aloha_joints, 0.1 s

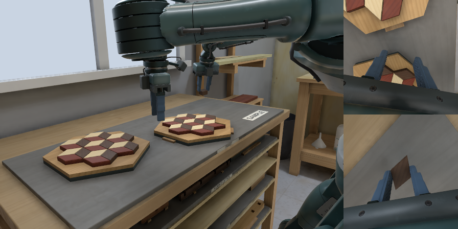R joints 93 45 -105 76 -98 73 -109, 589 -334 98, 20 -15 -97, -61 -79 0, 35. L joints 85 39 -89 98 86 -88 -68, 476 163 113, 0 0 -100, -80 60 0, 51. Torso joints 430. Base. Camera 40 715 314, 55 -79 -28, -82 -57 -2
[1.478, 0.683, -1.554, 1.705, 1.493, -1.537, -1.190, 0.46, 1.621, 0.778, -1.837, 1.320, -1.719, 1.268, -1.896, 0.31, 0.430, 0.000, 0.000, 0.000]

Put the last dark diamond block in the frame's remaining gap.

[1.466, 0.750, -1.548, 1.692, 1.487, -1.531, -1.270, 0.46, 1.636, 0.802, -1.840, 1.513, -1.751, 1.293, -1.798, 0.00, 0.430, 0.000, 0.000, 0.000]
